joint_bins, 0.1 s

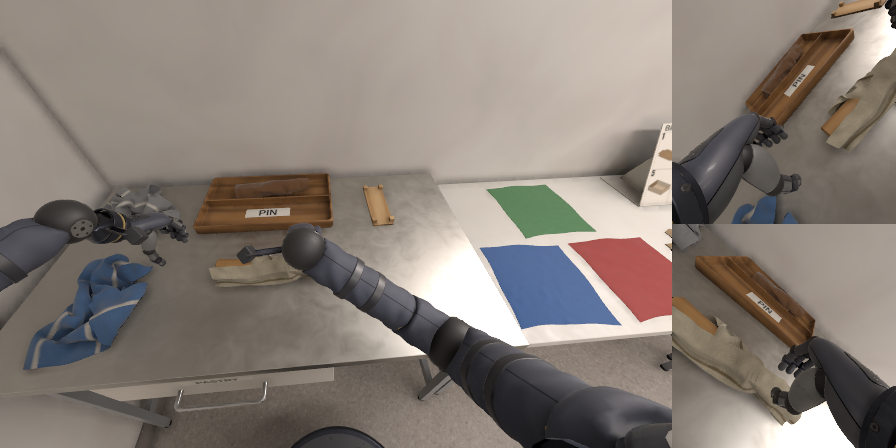R joints 36 3 -53 101 -3 -92 50, 534 42 956, 11 1 -99, 99 6 11, 29, tips 15 26 124, 21 69 125, 4 72 125, -12 71 121, -28 73 109. L joints 57 69 -65 98 72 -49 9, 566 352 983, 0 0 -100, -94 35 0, 59, tips 15 -11 124, 21 -84 125, 4 -85 125, -12 -85 122, -28 -87 109. Torso joints 769. Base. Head -6 46. Camera 130 -8 1482, 69 -7 -72, -10 -100 0

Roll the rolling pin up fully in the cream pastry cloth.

128 122 121 122 119 126 138 63 127 129 128 128 128 128 128 128 128 128 128 128 128 128 128 129 131 129 127 135 128 119 158 128 128 128 128 128 128 128 128 128 128 128 128 128 128 128 128 128 128 128 128 128
